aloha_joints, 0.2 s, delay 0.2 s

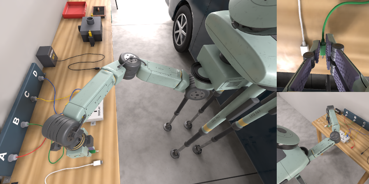R joints 18 106 -84 76 -74 99 58, 764 223 924, -3 2 -100, 4 -100 -2, 11. Torso joints 584. Base. Camera 602 373 1532, -12 -57 -81, -99 14 4
[0.315, 1.849, -1.474, 1.335, -1.287, 1.719, 1.016, 0.09, 0.584, 0.000, 0.000, 0.000]

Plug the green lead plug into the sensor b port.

[0.657, 1.907, -1.347, 1.797, -1.522, 1.428, 1.072, 0.00, 0.584, 0.000, 0.000, 0.000]
